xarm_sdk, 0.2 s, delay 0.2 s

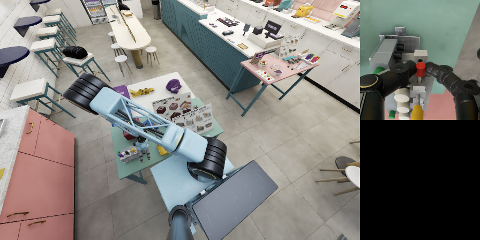R 478 275 130, 2 23 -97, -100 9 0, 8, tips 0 -16 175, 30 95 176, 0 16 177, -30 94 176. Base. Camera 0 168 1165, 47 -28 -84, -51 -86 0
arm.set_servo_cartesian([477.5, 274.6, 129.7, 179.9, 13.4, -95.2])
arm.set_gripper_position(47)
arm.move_thumb(0.0, -16.0, 174.7)
arm.move_index(30.3, 94.8, 176.1)
arm.move_middle(0.0, 15.6, 177.2)
arm.move_ring(-30.3, 94.5, 175.8)
base.move(0.0, 0.0, 0.0)

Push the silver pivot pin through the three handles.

arm.set_servo_cartesian([479.4, 294.1, 131.5, 179.9, 13.6, -95.3])
arm.set_gripper_position(0)
arm.move_thumb(0.0, 11.0, 160.6)
arm.move_index(30.3, 95.1, 175.9)
arm.move_middle(0.0, -29.3, 149.2)
base.move(-0.1, 0.0, 0.0)
